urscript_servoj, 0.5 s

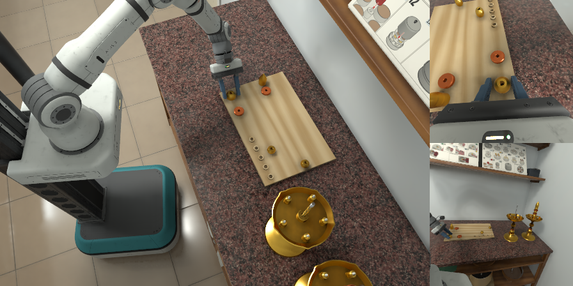R joints -37 63 89 -45 59 -30, 555 205 31, 14 -66 -74, -98 -21 0, 43. Torso joints 605. Base. Camera 456 -515 1060, 2 45 -89, 100 -8 -2
servoj([-0.6491, 1.0949, 1.5545, -0.7912, 1.0235, -0.5304])
rq_move(155)
set_torso([0.605])
set_base([0.000, 0.000, 0.0000])

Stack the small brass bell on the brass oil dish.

servoj([-0.6492, 1.0735, 1.5662, -0.7872, 1.0300, -0.5382])
rq_move(196)
